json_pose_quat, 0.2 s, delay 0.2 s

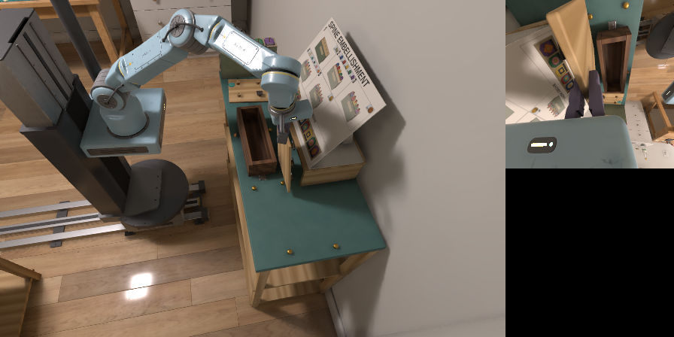R 614 -312 1066, 14 2 -99, -99 -9 -14, 7. Base. Camera 459 -832 1670, 8 55 -83, 99 -9 4
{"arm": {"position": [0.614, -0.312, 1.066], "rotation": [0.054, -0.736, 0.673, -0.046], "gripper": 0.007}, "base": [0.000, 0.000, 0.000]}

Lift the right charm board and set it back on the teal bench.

{"arm": {"position": [0.612, -0.373, 1.062], "rotation": [0.077, -0.734, 0.671, -0.071], "gripper": 0.000}}
